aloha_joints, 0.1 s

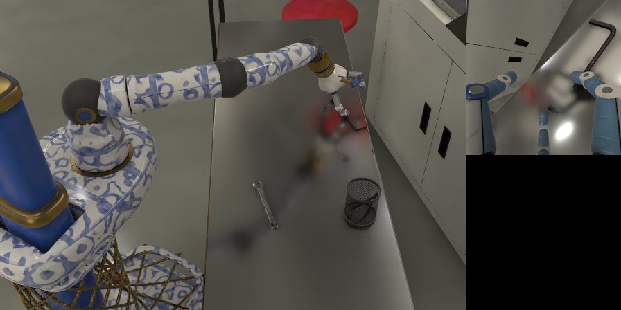R joints 50 89 67 46 85 -47 48, 720 -392 784, 44 -33 -84, -59 59 -55, 96, tips 0 -56 147, 49 28 147, -48 28 147. Torso joints 515. Camera -619 -870 1855, 60 42 -68, 52 -85 -5
[0.878, 1.545, 1.164, 0.807, 1.492, -0.821, 0.840, 0.68, 0.000, -0.056, 0.147, 0.049, 0.028, 0.147, -0.048, 0.028, 0.147, 0.515]

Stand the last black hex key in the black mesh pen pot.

[1.001, 1.467, 1.125, 1.085, 1.447, -0.834, 1.002, 0.68, 0.000, -0.055, 0.147, 0.049, 0.029, 0.147, -0.049, 0.028, 0.147, 0.515]
